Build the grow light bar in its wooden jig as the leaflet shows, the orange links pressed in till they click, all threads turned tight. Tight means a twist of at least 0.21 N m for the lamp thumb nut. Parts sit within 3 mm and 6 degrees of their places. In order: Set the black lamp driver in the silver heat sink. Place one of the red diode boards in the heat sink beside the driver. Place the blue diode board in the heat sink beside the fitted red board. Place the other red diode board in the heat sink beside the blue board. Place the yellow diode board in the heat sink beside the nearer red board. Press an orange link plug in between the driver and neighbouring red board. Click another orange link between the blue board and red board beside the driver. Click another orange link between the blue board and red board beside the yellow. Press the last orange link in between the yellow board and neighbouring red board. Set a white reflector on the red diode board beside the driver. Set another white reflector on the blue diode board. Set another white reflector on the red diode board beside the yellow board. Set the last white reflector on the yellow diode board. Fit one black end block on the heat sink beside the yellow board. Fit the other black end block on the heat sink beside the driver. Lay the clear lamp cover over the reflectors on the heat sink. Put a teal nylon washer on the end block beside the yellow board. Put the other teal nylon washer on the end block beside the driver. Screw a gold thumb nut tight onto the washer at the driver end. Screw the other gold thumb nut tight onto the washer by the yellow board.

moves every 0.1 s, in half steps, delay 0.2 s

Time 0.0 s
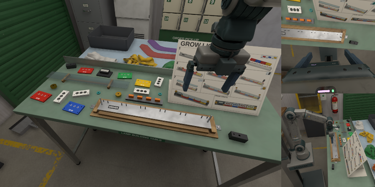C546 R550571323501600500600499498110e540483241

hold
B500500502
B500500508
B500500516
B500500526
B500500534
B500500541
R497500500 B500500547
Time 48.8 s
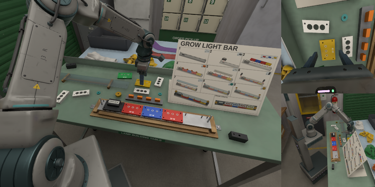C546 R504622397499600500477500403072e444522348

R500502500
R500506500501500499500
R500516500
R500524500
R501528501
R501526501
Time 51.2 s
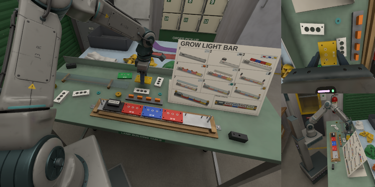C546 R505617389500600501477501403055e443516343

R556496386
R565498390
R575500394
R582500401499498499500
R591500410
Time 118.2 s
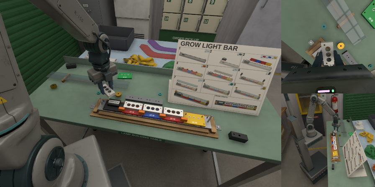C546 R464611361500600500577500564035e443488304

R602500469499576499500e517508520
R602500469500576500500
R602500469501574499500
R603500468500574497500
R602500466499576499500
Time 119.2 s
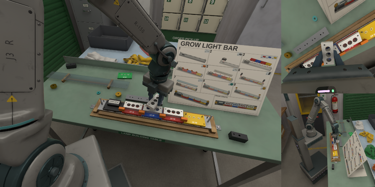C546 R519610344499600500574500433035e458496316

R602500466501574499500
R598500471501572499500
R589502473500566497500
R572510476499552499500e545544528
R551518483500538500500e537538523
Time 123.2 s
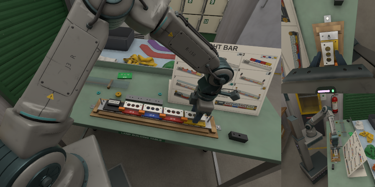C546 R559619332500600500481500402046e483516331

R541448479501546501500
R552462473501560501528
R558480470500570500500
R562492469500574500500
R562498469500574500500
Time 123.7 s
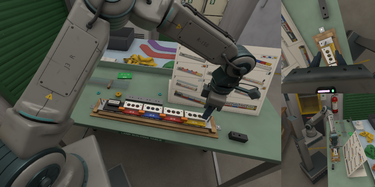C546 R567607328500600500450500414046e485517330

R564502468500574500500
R562510469501574499500
R562518469501574499500e557558492
R562530469500574500500
R558540470500570500500
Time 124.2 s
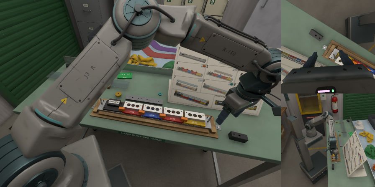C546 R584607320500600500406500466074e499529329

R548542475501558499500
R535540482501544499500
R521530490500526500500
R511518494500514500500
R506508497
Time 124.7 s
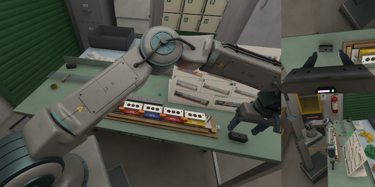C546 R598617313500600501403499523074e512543325

R501504499
hold
hold
hold
hold
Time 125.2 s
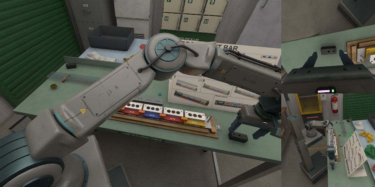C546 R600619313499600501404499529074e514546324

R500496500500496500500
R500492500500490500500
R500492500500476500500
R499496501500460500500
R499498501500444500500
R500498500500432500500e499492496
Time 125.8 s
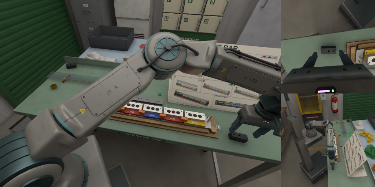C546 R600618313499600500402499520074e514545324

R500498500500424500500
R500500500500422500500
R499500499500422500500
R499498499500422500500
R499500501500420500500
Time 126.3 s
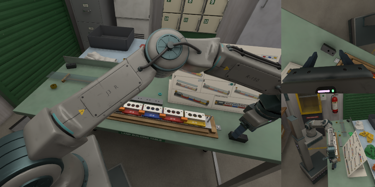C546 R600618313499600500409500459074e514542322

R499500501500420500500e500492492
R500500500500422500500
R500500500500422500500
R500498497500422500500
R499498499500422500500
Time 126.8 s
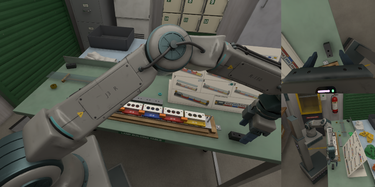C546 R599618313500600500460500408074e514539319

R499500501500422500500
R499500501500420500500
R500500500500420500500e501490490
R500498500500422500500
R500500500500422500500
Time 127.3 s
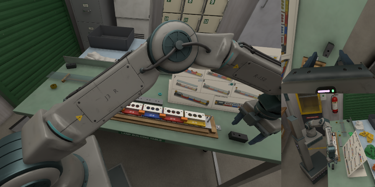C546 R599618313500600500532500405074e515535315

R500500500500422500500
R497500500500430500500
R499500501500440500500
R500504500500456500500
R500510500500472500500
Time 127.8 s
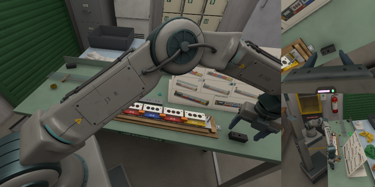C546 R599618313500600500586500449074e516533311

R499508499500486500500
R500504500
hold
R500502500500500500500
hold
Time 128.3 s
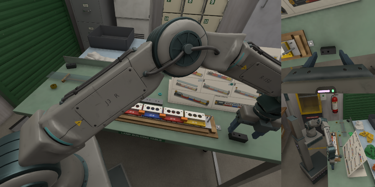C546 R599619313500600500596500471074e516532310

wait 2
R499502501
R500506500
R500514500
R500524500501500501500
R499528499
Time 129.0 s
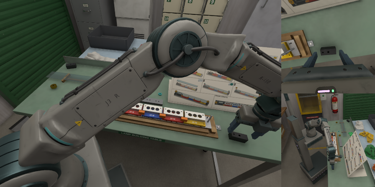C546 R599620313500600500596500471074e516533310

R499526499e504514507
R500518500
R500510503
hold
R499500499
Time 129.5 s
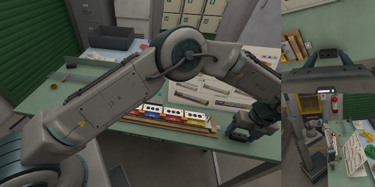C546 R599626313499600500596501471074e518536311

R500500500501498499472
hold
R500500500500500500500
hold
hold
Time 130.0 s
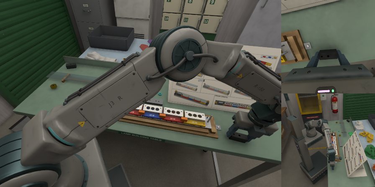C546 R599627313500600501596500472057e518536310

hold
R500490500500502500500
R497480500500504500500
R490458504500514500500
R482438510500528500500
R472422517500546500500
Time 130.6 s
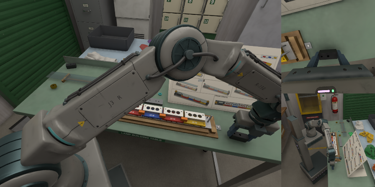C546 R599625313500600501596500470058e517535311

R460422522500560500500
R455438525499570501500
R452458528499576501500
R450476530500580500500
R450488530500580500500e452484539
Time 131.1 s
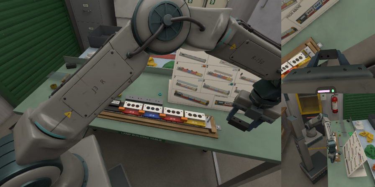C546 R591607318500600501573500432058e506523315

R452496528501578501500e456492541
R453500527501576501500
R460504522500564500500
R469508517499550501500
R480514511499532501500
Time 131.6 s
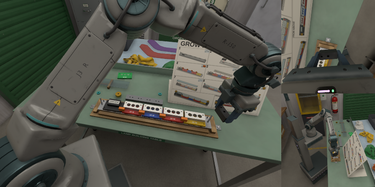C546 R578604325500600501509501400058e494519325

R490516504500516500500
R496510501
R499506501500502500500
hold
hold
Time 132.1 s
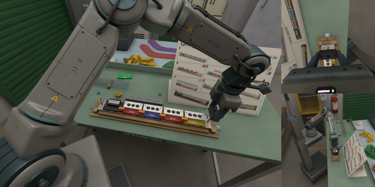C546 R573607328500600500482500402058e490519329

hold
hold
R501502499
R501504499
R500508500
R500510500
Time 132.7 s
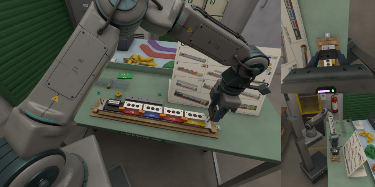C546 R573608328500600500482500402058e490519329

R500510500
R500510500
R499512499
R499512499
R500512500
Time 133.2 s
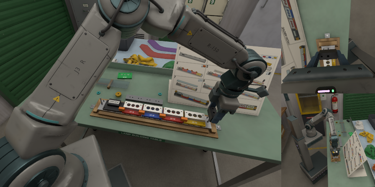C546 R573610328500600500482500402058e491520329

R500512500
R500512500
R500510500
R500510500
R500510500
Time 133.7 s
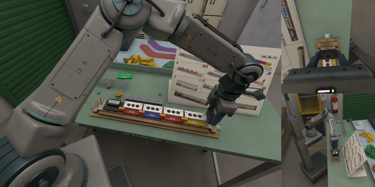C546 R573614328500600500482500402058e491521330

R500510500
R500512500
R499512499
R499512499
R500510500
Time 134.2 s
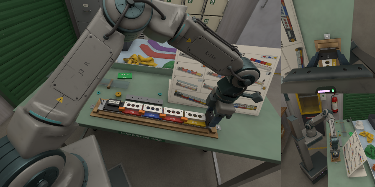C546 R573617328500600500482500402058e492523330

R500510500
R500510500
R500510500
R500506500
hold
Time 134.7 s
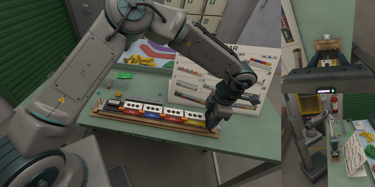C546 R573620328500600500482500402058e493524331

hold
R500502500500500500510
hold
hold
hold
hold
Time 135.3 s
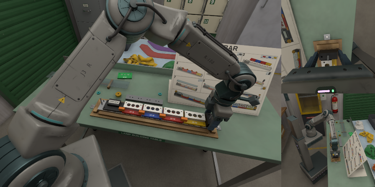C546 R573621328500600500482500402068e493524331

hold
R500488500
R499476501
R496464501
R493458504500498500500
R477466514500494500500
R456480527500486500506e459476510
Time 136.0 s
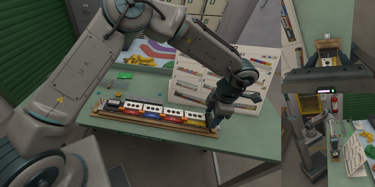C546 R572616328501600500482500402068e492522330

R431492541500478500500
R412496553500474500500
R399498560500470500500
R394500563500468500500
R392500565499466501500
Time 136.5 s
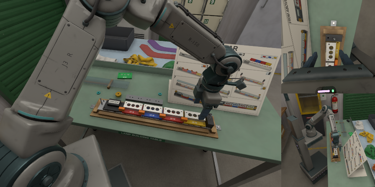C546 R558611336501600501496501400074e479514331

R392498565499466501500
R392498565500466500500
R392500565501468501500e431478493
R392500565501468501500
R392500565500466500500
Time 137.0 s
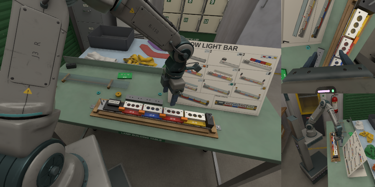C546 R529611353501600501528500404074e459504330

R392498565500466500500
R394500563499466501500
R394500566499466501500
R394500566500468500500
R392500565501468501500
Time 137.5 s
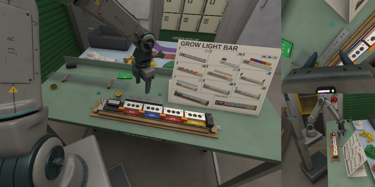C546 R500611370500600501556500417074e443501327

R394500563501466501500
R394500563500466500500e453510507
R392500565500466500500e452516511
R391500566500466500500
R394500566500468500500
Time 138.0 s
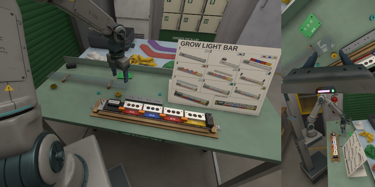C546 R471611387500600501579500438074e430501327

R392500565500468500500
R392500565501466501500
R394500563501466501500
R395500565500466500500
R392500565500466500500
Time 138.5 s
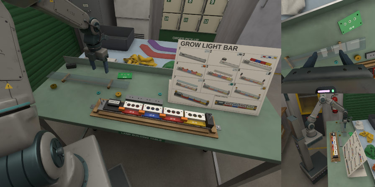C546 R442610404500600501594500465074e419507331

R391500566500466500500
R392500565500468500500
R392502565500468503500
R394506563501466501500e469568539
R401512559501468501500e469578542
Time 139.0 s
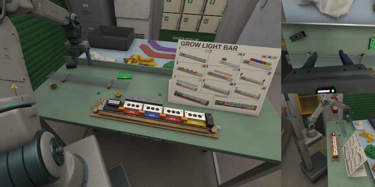C546 R412610421501600500600499496074e410519339

R415526551500474500500
R436536541500480500500
R460532525501488501500
R479524513501494501500
R493512504
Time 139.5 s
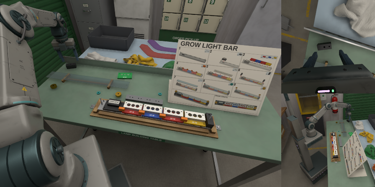C546 R388615435501600500598500522074e404540350

R499506501
hold
hold
hold
R500502500
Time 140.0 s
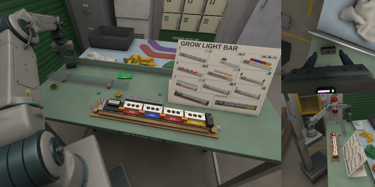C546 R385619436500600500597500525074e403544352

R501508501
R503518500
R501526499
R501530499
R500528500
R500520500
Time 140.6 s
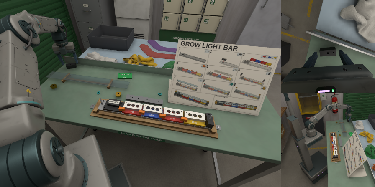C546 R386622436500600500597500525074e403545352

R500510500
hold
hold
R500500500500500500473
hold
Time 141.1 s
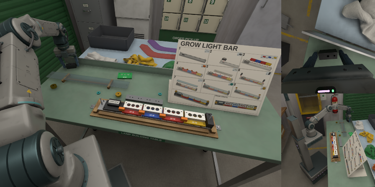C546 R386627436500600500597500525074e403547353

hold
hold
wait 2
R500492500
R503480497
R509454489500496500500
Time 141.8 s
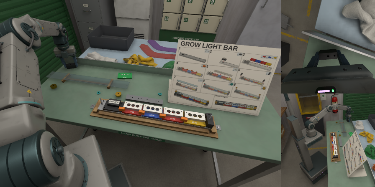C546 R386627436500600500597500525058e403547353

R517430477500492500500
R536416456500484500500
R551418435500476500500
R564438417500470500500
R572462408499466499500
